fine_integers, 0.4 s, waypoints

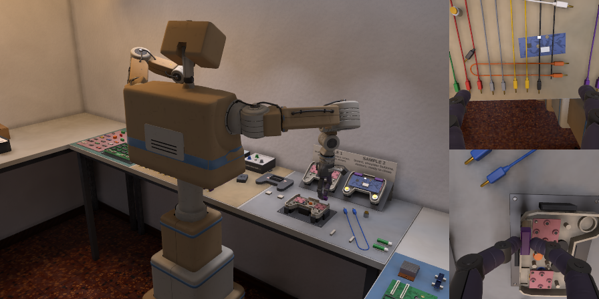R 372 -391 71, 1 0 -100, -100 3 -1, 9, tips 0 -11 146, 0 14 146. L 316 315 201, 0 0 -100, 0 -100 0, 126, tips 0 75 146, 0 -74 147. Base. Camera -980 -937 793, 74 58 -35, 61 -79 0
37165,-39147,7144,-21897,22491,-71,888,0,-1133,14591,0,1415,14643,31595,31477,20140,-31408,-1,27,12610,0,7455,14602,0,-7407,14654,0,0,0

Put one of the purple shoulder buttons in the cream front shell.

37069,-39246,5654,-21871,22569,2,0,0,-878,14501,0,1114,14623,31573,31479,20142,-31409,-6,18,12610,0,7455,14602,0,-7407,14653,5,-81,-5
